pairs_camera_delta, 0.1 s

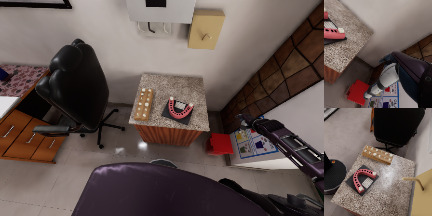R 450 93 638, 0 52 86, 21 -84 51, 61, tips 13 -11 103, 13 89 104, 5 37 63, -9 33 58, -17 32 51. Base. Head 12 59. Camera 814, 0 -52 -85

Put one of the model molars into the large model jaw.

position x=-2 y=-1 z=+0 rotation rx=-0.1 ry=+0.1 rz=+0.0 grip=-1 thumb thumb_x=+0 thumb_y=+0 thumb_z=+0 index index_x=+1 index_y=+0 index_z=+0 middle middle_x=+0 middle_y=+0 middle_z=+0 ring ring_x=+0 ring_y=+0 ring_z=-1 little little_x=+0 little_y=+0 little_z=-1 | base forward=+8 left=+16 turn_left=+2.8
